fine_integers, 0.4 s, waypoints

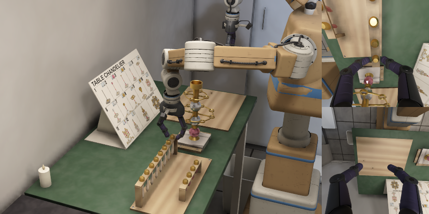R 341 -249 263, 0 0 -100, -1 100 0, 60, tips 0 -39 146, 0 38 147. L 418 271 101, -1 -7 -100, 100 -1 -1, 26, tips 0 21 146, 0 -21 147. Base. Camera -62 1595 934, 33 -83 -45, -93 -37 0
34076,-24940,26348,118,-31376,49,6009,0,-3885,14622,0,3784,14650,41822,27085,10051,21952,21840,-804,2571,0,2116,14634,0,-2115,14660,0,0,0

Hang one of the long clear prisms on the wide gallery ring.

34042,-24947,26356,120,-31378,54,6083,0,-3970,14623,0,3819,14654,41826,27167,9750,21940,21834,-786,1361,0,1722,14637,0,-1251,14658,0,-1,0
